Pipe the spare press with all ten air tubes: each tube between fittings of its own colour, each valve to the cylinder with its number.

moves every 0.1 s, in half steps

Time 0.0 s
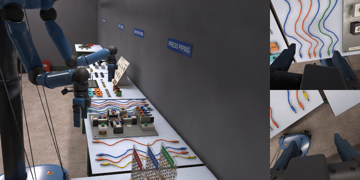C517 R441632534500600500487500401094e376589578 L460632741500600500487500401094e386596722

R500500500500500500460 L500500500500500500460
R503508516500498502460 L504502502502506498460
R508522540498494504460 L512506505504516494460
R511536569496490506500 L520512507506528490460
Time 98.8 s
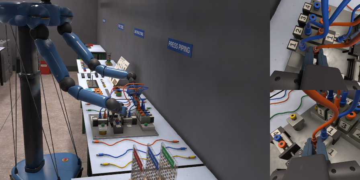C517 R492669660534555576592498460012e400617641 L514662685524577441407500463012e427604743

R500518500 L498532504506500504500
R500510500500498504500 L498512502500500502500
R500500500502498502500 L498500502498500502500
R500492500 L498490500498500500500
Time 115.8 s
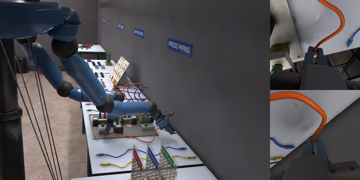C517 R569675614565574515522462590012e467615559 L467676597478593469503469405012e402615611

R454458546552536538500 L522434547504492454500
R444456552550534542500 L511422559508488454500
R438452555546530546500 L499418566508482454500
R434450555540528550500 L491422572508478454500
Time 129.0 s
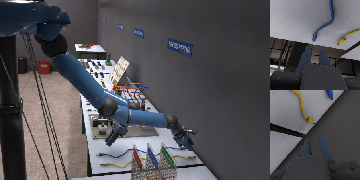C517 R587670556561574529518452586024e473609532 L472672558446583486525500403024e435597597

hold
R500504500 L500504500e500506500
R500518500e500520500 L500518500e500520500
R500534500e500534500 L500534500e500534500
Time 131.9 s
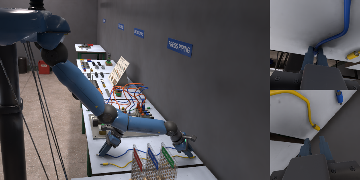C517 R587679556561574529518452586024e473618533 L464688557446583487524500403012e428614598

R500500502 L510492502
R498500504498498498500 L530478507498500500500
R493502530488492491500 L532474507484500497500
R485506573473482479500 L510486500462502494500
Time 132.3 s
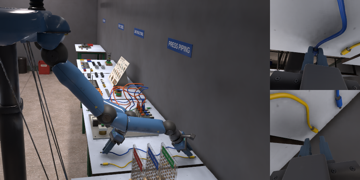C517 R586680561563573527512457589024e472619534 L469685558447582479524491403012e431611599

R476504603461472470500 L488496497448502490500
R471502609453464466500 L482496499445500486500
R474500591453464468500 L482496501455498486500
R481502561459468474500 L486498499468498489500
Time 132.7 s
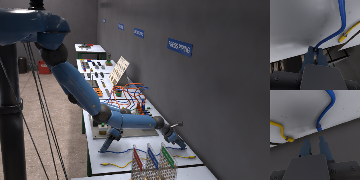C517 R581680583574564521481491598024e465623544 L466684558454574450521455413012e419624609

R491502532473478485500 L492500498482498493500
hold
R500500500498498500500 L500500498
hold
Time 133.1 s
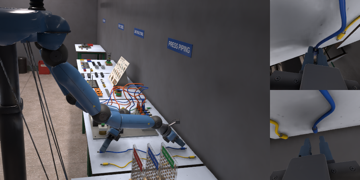C517 R580681585575563520474500596024e464623546 L465684557456572446521450416012e416627612

hold
hold
R510520506502502500500
R518538511502506502500
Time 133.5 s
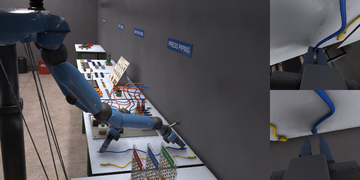C517 R581684586575563520475500597024e466622547 L465684558456572446521450416012e416627612

R514532509
R508518504
R502510502
R500504500
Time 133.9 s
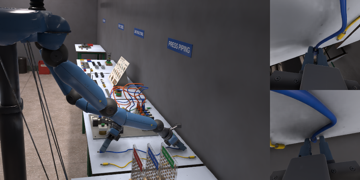C517 R583688587575564519476499597024e472616550 L465684558456572446521450416012e416627612

hold
hold
hold
R500500500500500500476
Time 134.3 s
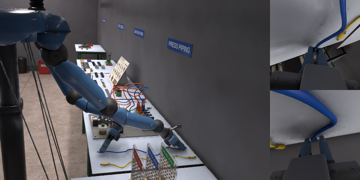C517 R583688587575564519476499597024e472616550 L465684558456572446521450416012e416627612

R500500500
hold
hold
hold
hold
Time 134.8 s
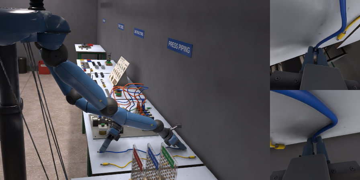C517 R583688587575564519476499597012e472615550 L465684558456572446521450416012e416627612

R500494500 L502498502
R496470500506506504500 L508492508498498496500
R490440502514516511500 L515482521496492490500
R484412509527528523500 L526462547495484478500
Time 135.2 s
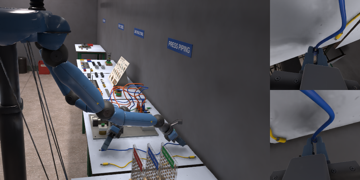C517 R582679587572567518485490598012e468619549 L468681561462573443521447418012e414628613

R477396519539540534500 L535446570493480468500
R461392528542542538500 L531444579498478464500
R444400536542540540500 L523450581506476464500
R428412539540536542500 L517462579516474465500
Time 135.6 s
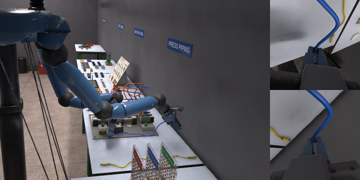C517 R572656594557579521522460589012e466621549 L474669579494580440520442421012e401635622

R416422542536532544500 L511472579522474465500
R410436546530528543500 L503480578527472467500
R408446550528526543500 L495484580529470467500
R410458554524524543500 L484486583529468467500
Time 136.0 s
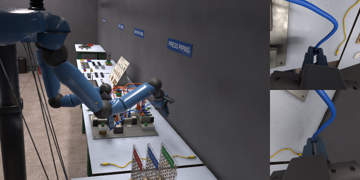C517 R552643604536588531553453570012e465620552 L475665596528587460525453415012e385639624

R411466558522522543500 L474486583527468467500
R417474566522522543500 L460480582526470465500
R423480573520520543500 L451472578526472465500
R439488567518516537500 L453472562521478471500
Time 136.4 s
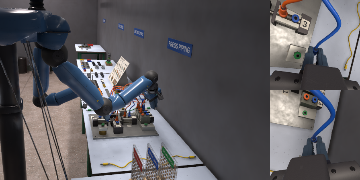C517 R535637619514590541576463553012e465619557 L466660614556581485533462414012e361640626

R460494552513512527500 L464478540515486479500
R483498529507506514500 L481488519509494488500
R498500508
R502500500 L500500500502500500500
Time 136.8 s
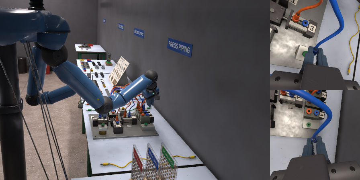C517 R531637625508589545582468548012e465617559 L462658618563577492533464413012e350638626

hold
hold
hold
L500500500
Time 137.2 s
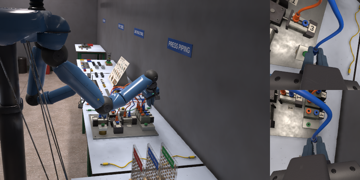C517 R531637625508589545582468548012e465617559 L462657618563577492534464413012e350638626

B502499500
B509497500
B517494500
R506504500500500502500 B521493499
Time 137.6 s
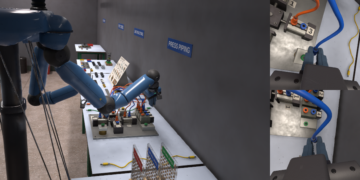C517 R536636625508589545581468548012e469617560 L467657618563577492533464413012e354638627

B519493499
B512496500
hold
hold
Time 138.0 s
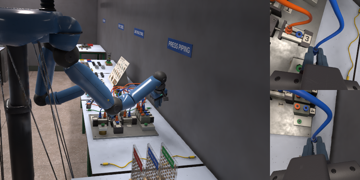C517 R543638626507589545582469548012e476617560 L473658619562578492534464413012e360638627

hold
hold
hold
hold
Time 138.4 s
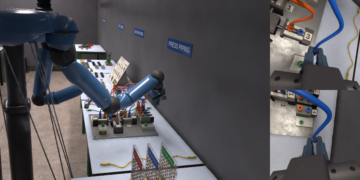C517 R541637626507589545582469548012e475617560 L471658619563577492533464413012e359638627

hold
hold
hold
hold
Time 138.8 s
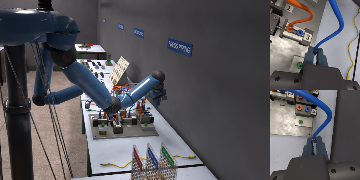C517 R541637626507589545582469548012e475617560 L472657619563577492533464413012e360638627

hold
hold
R491502524506506510500 L491492514508498492500
R478500551511512522500 L479482527519496485500
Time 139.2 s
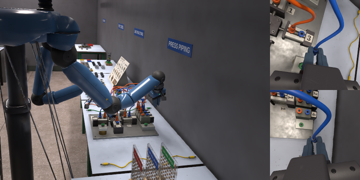C517 R540637629504588548585472545012e475617561 L471656621566575496533467412012e358638627

R465502575515516533500 L476478535531496479500
R458504590516520537500 L482476537541500476500
R460510592516522539500 L493476528549506476500
R464516587516520539500 L507484518549510478500
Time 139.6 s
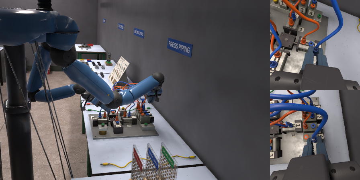C517 R532639648488580558595493529012e477612567 L468652628578560516527491404012e346634632

R473538573511514524500 L537510516533508487500
R481560561504506510500 L559536517514502495500
R488558548 L557540516
R493544532 L542532512
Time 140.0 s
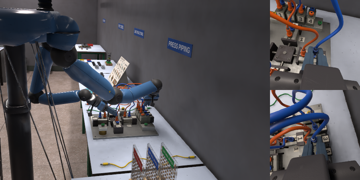C517 R528650661484577561597500525012e477608573 L479658631581554521525500403012e352636631

R493534516 L522528505
R496526504 L504526500
R500520500 L498520500
R500516498 L498516500
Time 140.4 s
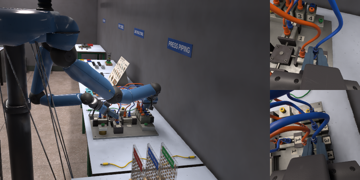C517 R528656662484577562597500525012e476607574 L481664632581555521525500403012e354637630

R502508500
R500504500
hold
hold
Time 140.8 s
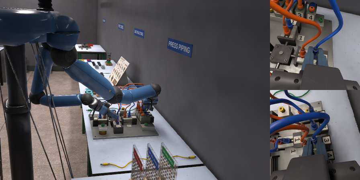C517 R528657662484577561597500525012e476607574 L481664632581555521525500403012e354637630

R502502498502500500500 L500504498500502500500
R504506498504502502500 L502508498
R502510500 L502510500
R500512500 L500510500
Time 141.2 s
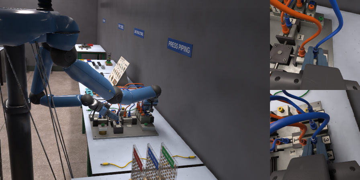C517 R528659662484576563597500524012e477607573 L481666631581555520524500403012e354637629

R500510500 L500510500500500502500
R500508500 L498510500
R500506498
R500506498498500500500 L498508500
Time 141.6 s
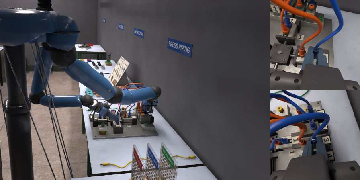C517 R528660662484576563597500524012e477607574 L481667632581554520524500403012e354637629

hold
hold
R500514498 L498516500
R500522498496500500500 L498524500498500506500
R500528498494500498500 L498530498498500508500
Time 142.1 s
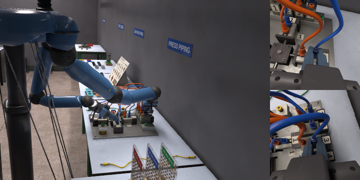C517 R528660663484576563597500524012e477607574 L481668632582554520524500403012e354637629

R500534496492500498500 L498536500498500510500
R500540496492500500500 L496544500
R500546496490500502500 L496548500495500514500
R500544496 L496550500
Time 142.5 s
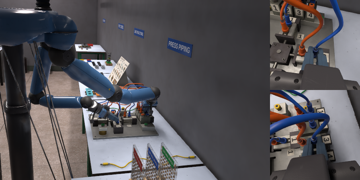C517 R528662663486577563597499524012e478605575 L481669632582553521524501403012e355637629

hold
hold
R500526496494500502500 L498526500496502510500
R500512498498500502500 L498512500498502506500
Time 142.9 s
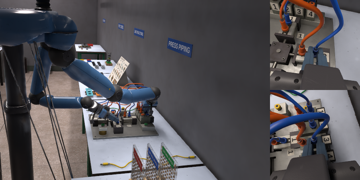C517 R528662663485576563597499524012e478606575 L481669632582554521524501403012e355637629

R500500498500500502500 L498502500498500504500
R500492498502500502500 L500492500498500502500
R500490498 L500490498500500500500
hold
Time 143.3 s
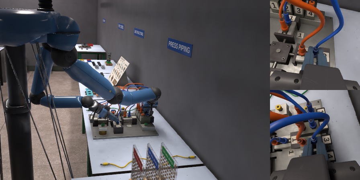C517 R528662663484576563597500524012e477608573 L481669632581555520524500403012e354637629

hold
R498496498 L498498498500500500500
hold
hold
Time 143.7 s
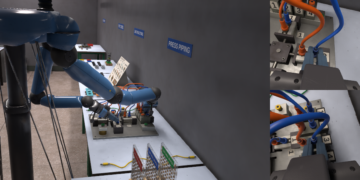C517 R528662663484576563597500524012e477607574 L481669632580556520524500403012e354637629

hold
R498498498500500500500 L498498498500500500500
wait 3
R498498498500500500512 L498498498500500500512
hold
hold
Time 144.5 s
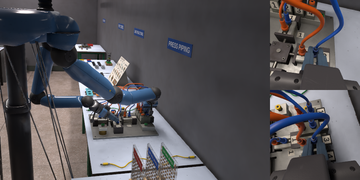C517 R528662663484576563597500524019e477607574 L481669632580556520524500403013e355637629

hold
hold
R505484488 L484488497500500496500
R511456468502500500500 L460468490
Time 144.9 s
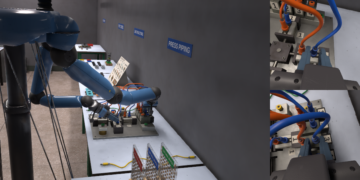C517 R528660661484576563597500524024e477608573 L480668631581555520524500403024e353636630

R514430451 L441452483
R515414437 L431444481
R517404431 L429442481
R519402431 L431442481
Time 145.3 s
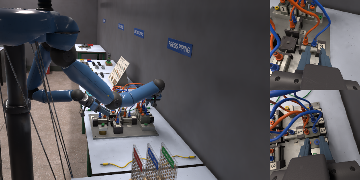C517 R532642648485575564597499524024e477613565 L465656627581555520524500403024e341631637

R495412440502504500500 L447474484510508510500
R458426452506512498500 L471524485525516525500
R432436459510516498500 L483552485533522535500
R414442460512514501500 L480554489530526537500
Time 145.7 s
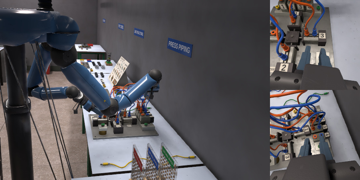C517 R525625637491573568599497516024e471621559 L457658624574564521512518402024e341630643

R400450462510512500500 L474546495528526537500
R391460463510510502500 L468534501527526535500
R387472467510508504500 L464526508523526533500
R381484473508504508500 L461520516519524531500
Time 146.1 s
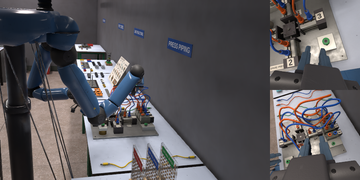C517 R501616629497567574600497506024e456631551 L450666624559577522485538409024e342631642

R379500479503502512500 L463516526517524531500
R378518489497500518500 L466512537517526531500
R394534499493498520500 L474508543515524525500
R426542509489496518500 L486508539513520517500
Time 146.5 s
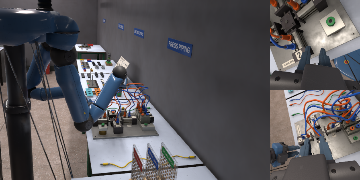C517 R476619626491567574600508505024e441637545 L443669632546586522460543419024e338630635

R455538512489498514500 L497508532510514510500
R482522507494498508500 L503504516
hold
hold
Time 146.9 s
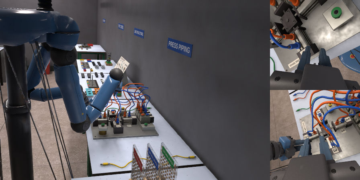C517 R470624628486570570599515506024e439637544 L443670636543587523453544423024e338630630

hold
hold
hold
R500492500e498492498 L500492500e502492500
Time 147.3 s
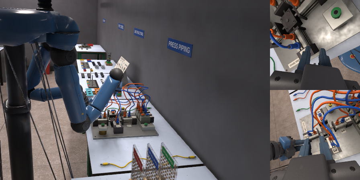C517 R470624628485570570599515506024e439637544 L443670636543587523453544423024e338630631

R500478500e498478498 L500476500e502478500
R500464500e498464498 L500464500e502466500
R498460500e498460498 L500462500e502460500
R498468500e498468498 L498470500e500468500
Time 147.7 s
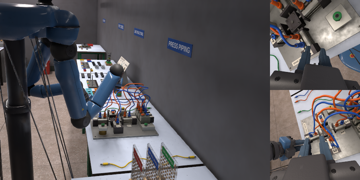C517 R470617628485570570599514506024e439631544 L443663636543587523453544423024e339624630

R500486500e498486498 L498486500e500484500
hold
hold
hold
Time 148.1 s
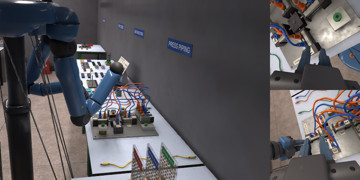C517 R470615628485570570599515506024e439629544 L442661636543587523453544423024e338622631

hold
hold
B500500496
B500499487
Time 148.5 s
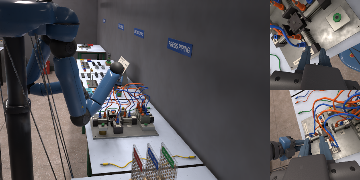C517 R471615627486570570599514505024e439629544 L443661636544587523452544424024e339622631

B500499477
B500499467
B501498459
B501498451
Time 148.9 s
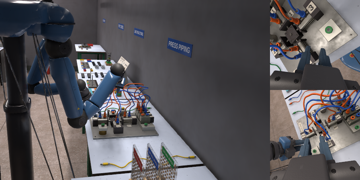C517 R477615616494570571599514494024e436629538 L450661628546587518444544429024e345622634

B501498443
B501498436
B501497431
B501497428
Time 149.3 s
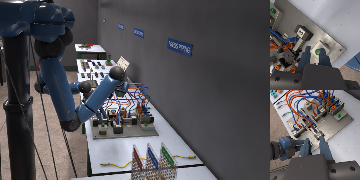C517 R486615596508570571596515474024e430629528 L462661612548587508431544442024e359622640

B501497425
B501497422
B501496421
B501496422
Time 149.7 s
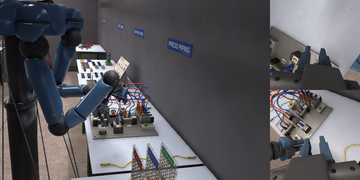C517 R490615569525570567587515452024e420629516 L471661591549587496419544460024e378622642

B500497424
B500497427
B501497431
B501498436
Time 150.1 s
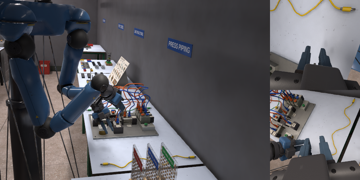C517 R488615544540570560574515434024e408629508 L474661570547587486413544479024e395622640

R500500500 B501498443
B501498451
B501498459
B500499467
